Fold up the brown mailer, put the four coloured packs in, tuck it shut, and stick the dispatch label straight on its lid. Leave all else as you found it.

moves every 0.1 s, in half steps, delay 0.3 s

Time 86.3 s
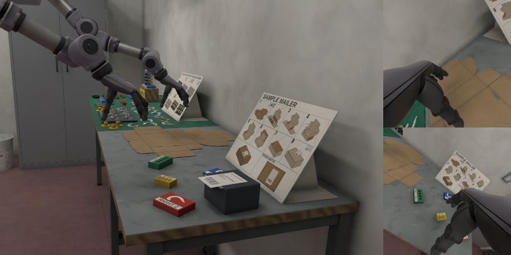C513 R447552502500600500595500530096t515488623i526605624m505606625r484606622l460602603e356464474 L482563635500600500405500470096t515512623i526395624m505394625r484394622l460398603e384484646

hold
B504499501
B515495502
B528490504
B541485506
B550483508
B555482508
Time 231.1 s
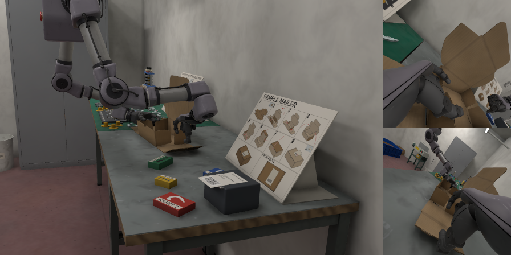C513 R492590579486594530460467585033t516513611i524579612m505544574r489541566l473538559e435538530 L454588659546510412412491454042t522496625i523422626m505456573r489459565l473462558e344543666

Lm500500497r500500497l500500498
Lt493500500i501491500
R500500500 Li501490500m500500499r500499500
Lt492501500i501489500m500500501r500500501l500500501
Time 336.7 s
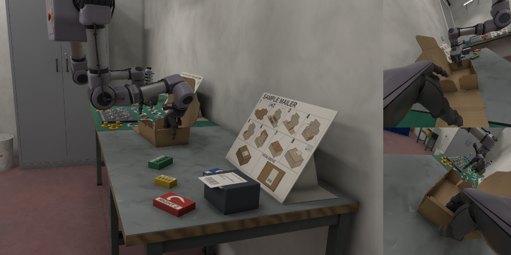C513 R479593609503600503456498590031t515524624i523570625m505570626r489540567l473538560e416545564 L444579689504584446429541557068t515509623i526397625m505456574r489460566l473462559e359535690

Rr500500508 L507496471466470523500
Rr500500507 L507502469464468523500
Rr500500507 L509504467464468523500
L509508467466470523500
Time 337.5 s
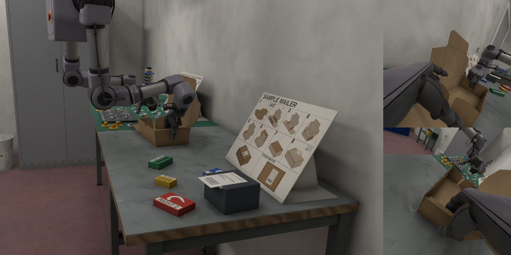C513 R479593609503600503456499590031t515524624i523570625m505570626r489539565l473538560e416545564 L449576675514549414404526499071t515512623i526395625m505456574r489460566l473462559e350538682

L516520462466470523500
L518526462468470521500
L520526467472472520500
L513518480482482513500
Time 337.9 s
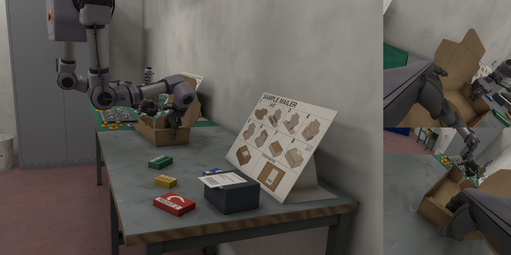C513 R479593609502600502456499590031t515524624i523570625m505570626r489539565l473538560e416545564 L452579667528528408404506472071t515512623i526395625m505456574r489460566l473462559e347540672

Rr500502509 L503508492
L498514502
L498524500
L500524498
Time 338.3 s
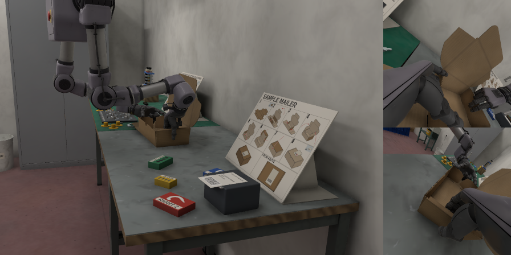C513 R480593609502600502456499590031t515524624i523570625m505570626r489539565l473538560e416545564 L457583662540516410410490458071t515512623i526395625m505456574r489460566l473462559e347543661

L498520498
L498518498
L498520498
Rr500501507
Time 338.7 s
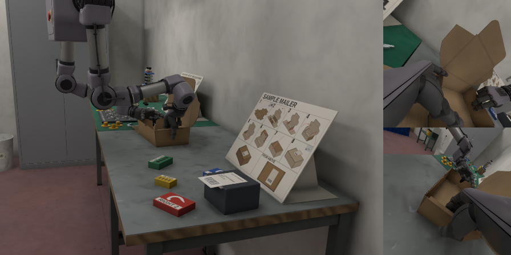C513 R479593609503600503456499590031t515524624i523570625m505570626r489540566l473538560e416545564 L457587662540517410410490458071t515512623i526395625m505456574r489460566l473462559e349543661

L494518497i500498499
Rr500500507
Lt495497500
Li500496498
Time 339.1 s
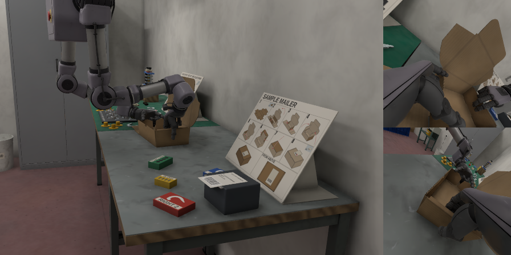C513 R479593609503600503456499590031t515524624i523570625m505570626r489540565l473538560e416545564 L457588662541516410410492458073t518514622i526397625m505456574r489460566l473462559e350543661

L492516497t494497500i501494498
Lt493497500
Rr500499508 Lt492496501i500494498
Lt493490503i501496498
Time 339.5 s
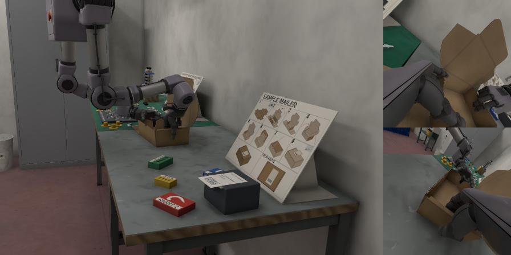C513 R479593609503600503456499590031t515524624i523570625m505570626r489540565l473538560e416545564 L457588662541517410410492458070t519513622i526399626m505456574r489460566l473462559e351544661

Lt494481502i500497499
Li500496498
hold
Li501495498
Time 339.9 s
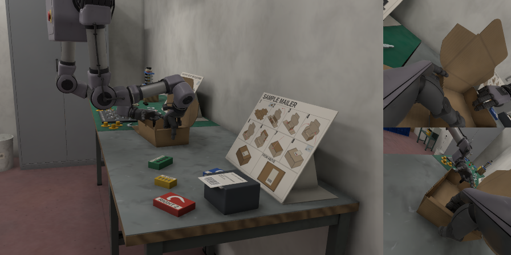C513 R479593609503600503456499590031t515524624i523570625m505570626r489540565l473538560e416545564 L457588662541517410410492458067t518509624i526398625m505456574r489460566l473462559e350544661

hold
Lt495497500
hold
hold
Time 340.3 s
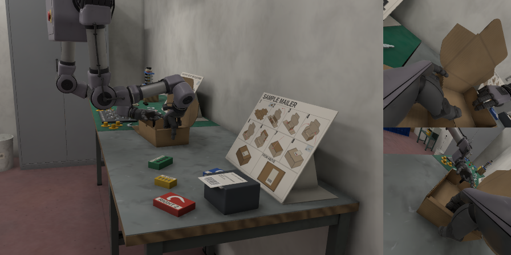C513 R479593609503600503456499590031t515524624i523570625m505570626r489539565l473538560e416545564 L457588662541517410410492458054t518496624i526398625m505456574r489460566l473462559e350544661

hold
Lt495494500i499505501
Lt496491499i499508501
Lt496489499
Lt497489499
Rr500499507 Lt497493500
Lt496497501
Lt495503501
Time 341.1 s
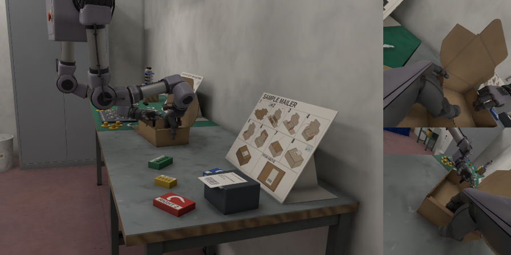C513 R479593609503600503456499590031t515524624i523570625m505570626r489539565l473538560e416545564 L457588662541517410410492458045t518490624i525404626m505456574r489460566l473462559e350544661

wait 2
Lt495504499i499509500
Lt495503498
Lt495500499
Lt496499499
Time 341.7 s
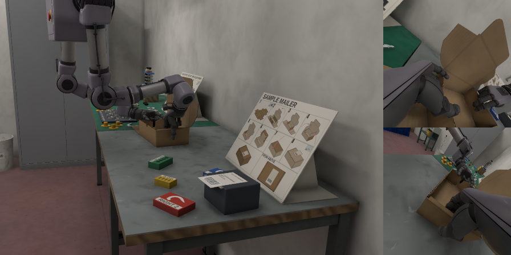C513 R479593609503600502456499590031t515524624i523570625m505570626r489539565l473538560e416545564 L457588662541517410410492458045t518490625i525405626m505456574r489460566l473462559e350544661

Li500503501
Rr500500508
hold
hold
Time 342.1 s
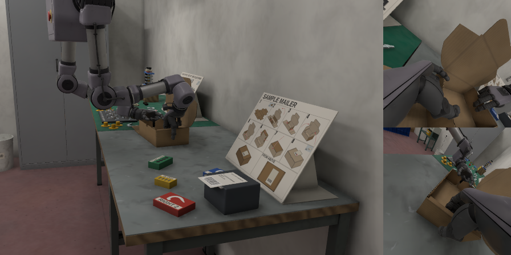C513 R479593609503600502456499590031t515524624i523570625m505570626r489539565l473538560e416545564 L457588663541517410410491458042t518491624i524412626m505456574r489460566l473462559e351544661

hold
Rt500504500i500496500m500495500r500500503
Rt500505500i500495500m500494500r500501501
Rt500505500i499495500m500494499
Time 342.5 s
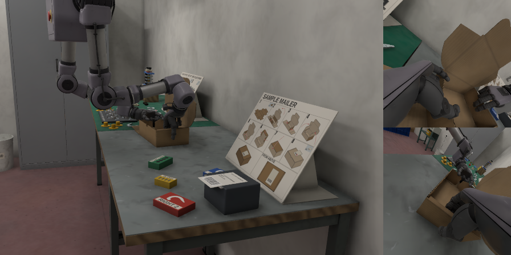C513 R479593609503600502456499590031t515524624i523570625m505570626r489539565l473538560e416545564 L457588662541517410410491458041t518490624i524413626m505456574r489460566l473462559e351544661

Rt499505500i499495500m500494499
Rt499504500i499495500m500494500
Rt500504500i499494500m500495500
Rt500505500i499494500m500495500
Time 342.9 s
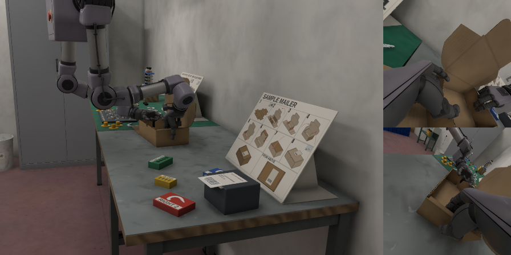C513 R479594610502600502456499590022t516528624i522565625m505564626r489541562l473538560e416545564 L457588663541517410410491458041t518490624i524414626m505456574r489460566l473462559e351544661

Rt500505500i499494500m500495500
Rt500505500i499494500m500495500
Rt501507498i500496498m500497498
Rt502521491i499489495m500490494r500499502l500500498
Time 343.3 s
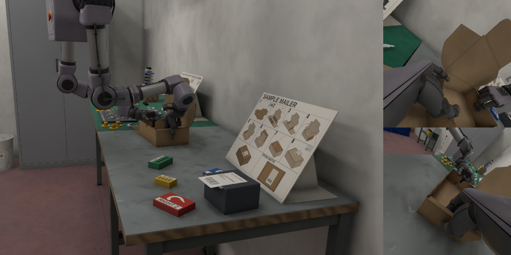C513 R479594610502600502456499590010t515533625i521558626m505558625r488541562l473538560e416545565 L457588663541517410410491458040t518490624i524414626m505456574r489460566l473462559e351544661

Rt504534483i499482491m500484490r500500499
Rt505538480i498480491m500482490r500500498l500500497
Rr500500499
Rr500500499l500500498
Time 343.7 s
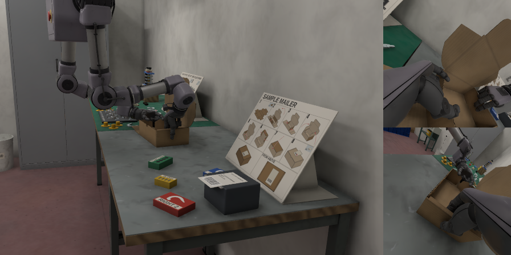C513 R479594610502600502456499590005t515535625i521556625m505556625r488542561l473538559e416545565 L457588663540517410410491458040t518490624i524414627m505456574r489460566l473462559e351544661

Rr500500499l500500498
Rl500500498
hold
Rr500499499l500501498
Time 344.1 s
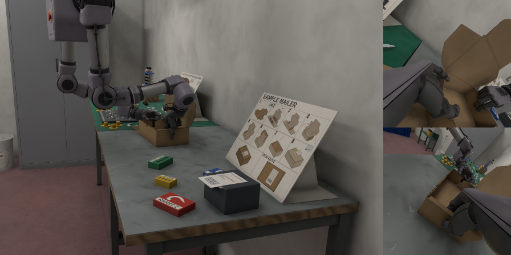C513 R479594610501600501456500590003t514536624i521554625m505554624r488545559l473538556e416545565 L457588663540517410410491458040t518490624i524414627m505456574r489460566l473462559e351544661

R498518489
hold
R496520489r500499499l500501498
R496522489
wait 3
Rt503520493i499490496m500491496
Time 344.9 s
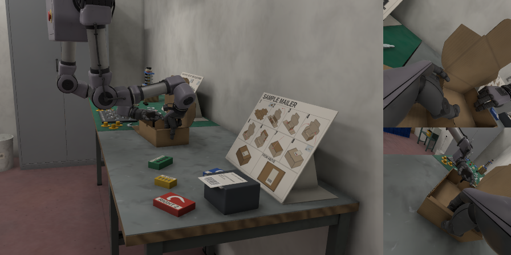C513 R479594610501600501456499590003t514537624i521554625m505554624r488545558l472540551e417545565 L457588663540517410410491458040t518490624i524414627m505456574r489460566l473462559e351544661

Rt500501500i500499500m500499500r500500501
R496520489t500499500i500501500m500501500r500500501
Rr500500501
Rt500500499i500501499m500501499
Ri500501500m500501500
Rt500497500i500505500m500505500
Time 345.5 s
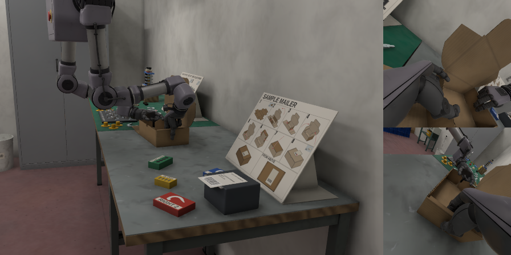C513 R479594610501600501456499590006t514534624i521556626m505555625r488545557l472540551e416545565 L457588663540517410410491458040t518490624i524414627m505456574r489460566l473462559e351544661

Rt501493500i501509500m500509500r500498504l500499504
Rt501489500i501511500m500511501r501496506l501498505
Rt501493500i501509500m500509501r500497507l500498505
Rr501495510l500499504
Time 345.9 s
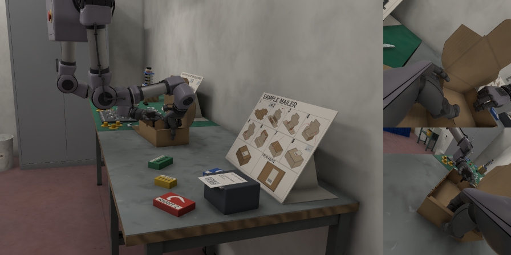C513 R479595610501600501456499590012t514532624i522559625m505559624r488545557l472539551e416545565 L457588662540517410410491458040t518490624i524415627m505456574r489460566l473462559e351544661

Rr501496510l500500503
Rr500497511
Rr500498511
Rr500499510
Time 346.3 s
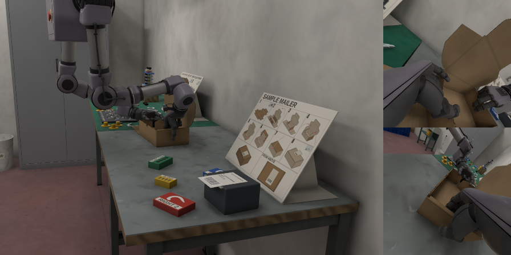C513 R479594609502600502456499590031t515523624i523570625m505570625r489540560l473537558e416545564 L457588662540517410410491458040t518490624i524415627m505456574r489460566l473462559e351544661

R495522491r500500510
Rr500501510
Rr500502510
Rr500503510
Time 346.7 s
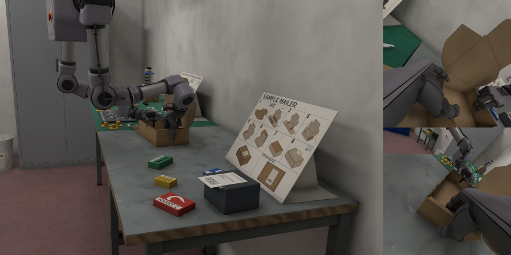C513 R479594609502600502456499590032t515523624i523570625m505570625r489538563l473537559e416545564 L457588662540517410410491458040t518490624i524415627m505456574r489460566l473462559e351544661

Rr500503510
Rr500503510
hold
hold
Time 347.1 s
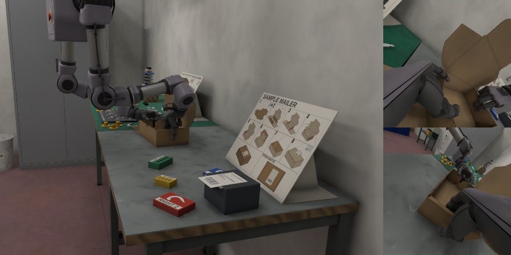C513 R480594609502600502456499590032t515523624i523570625m505570625r489539565l473537559e416545564 L457588662540517410410491458039t518490624i524415627m505456574r489460566l473462559e351544661

L493494495
Rr500503508 L493476495
R492522497 L494462497502504500500t497503501i500501500
L497456506507508495500t499502501
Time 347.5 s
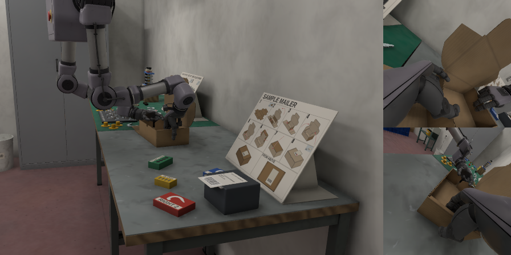C513 R480594609502600503456499590032t515523624i523570625m505570625r489539566l473537559e416545563 L458588662540517410410491458039t518490624i524415627m505456574r489460566l473462559e351544661

R492522499r500501507 L490456523521518485500
L484460538534530477500
L482468548541538472500
Rr500501506 L480476545541538472500
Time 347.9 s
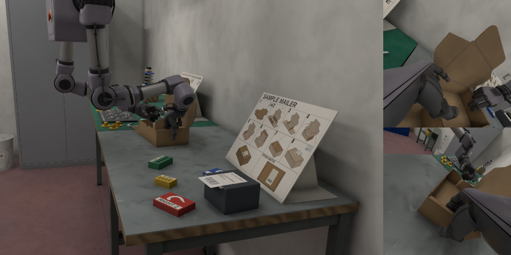C513 R480594608502600503456498590032t515523624i523570625m505570625r489540567l473537559e416545563 L457580662537520409408494461042t514492624i524415627m505456574r489460566l473462559e347543662

L481484543541538472500
L479490541539538472500
L481494540539538472500
L480500537541536474500
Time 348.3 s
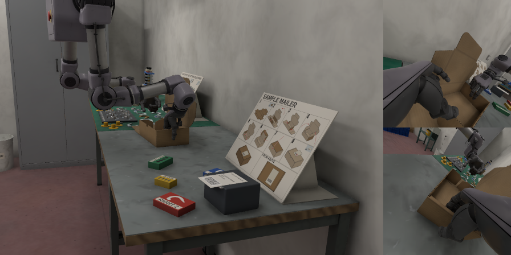C513 R480594609502600503456498590032t515523624i523570625m505570625r489540566l473537559e416545563 L452574672519543412403521490041t514492624i524416627m505456574r489460566l473462559e349540676

Rr500500506 L480504537541536474500
L478510535541538472500
L480514535541538472500
L481522531541536474500
